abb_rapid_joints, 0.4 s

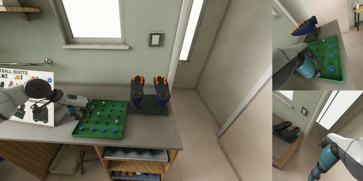R joints 105 82 -17 124 -85 110 -142, 469 -433 469, 0 0 -100, 100 0 0, 119, tips 21 -14 152, 30 130 154, 6 130 155. L joints 83 76 -56 116 98 -56 -29, 617 314 46, 0 -1 -100, -48 88 -1, 9, tips 22 -37 153, 23 -79 154, 9 -55 93. Torso joints 368. Base. Head 3 36. Camera 243 5 513, 81 4 -59, 5 -100 0
T_ROB_R: MoveAbsJ [105.1,82.0,-16.9,123.9,-84.5,109.8,-141.6], vmax, fine, tool0;
T_ROB_R: g_MoveTo 119.0;
T_ROB_R: Set_thumb [21.3,-13.6,151.9];
T_ROB_R: Set_index [29.9,129.6,153.6];
T_ROB_R: Set_middle [5.7,130.3,154.5];
T_ROB_L: MoveAbsJ [82.5,76.1,-56.1,116.3,97.7,-55.9,-29.4], vmax, fine, tool0;
T_ROB_L: g_MoveTo 9.0;
T_ROB_L: Set_thumb [21.8,-37.5,152.6];
T_ROB_L: Set_index [23.3,-78.9,154.5];
T_ROB_L: Set_middle [8.9,-54.8,92.8];
Set_torso [368.0];
Set_base [0.0,0.0,0.0];
Set_head [3.0,36.0];

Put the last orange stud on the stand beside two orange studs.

T_ROB_R: MoveAbsJ [104.8,82.2,-16.9,124.0,-84.5,109.5,-141.6], vmax, fine, tool0;
T_ROB_R: Set_thumb [21.2,-13.5,151.9];
T_ROB_R: Set_index [30.0,129.5,153.6];
T_ROB_L: MoveAbsJ [82.3,76.0,-57.7,115.9,97.2,-54.2,-30.1], vmax, fine, tool0;
T_ROB_L: g_MoveTo 11.0;
T_ROB_L: Set_thumb [21.8,-35.8,153.5];
T_ROB_L: Set_index [23.3,-79.7,155.3];
T_ROB_L: Set_middle [8.0,-54.8,93.2];
Set_torso [369.1];
Set_base [0.0,0.1,0.0];
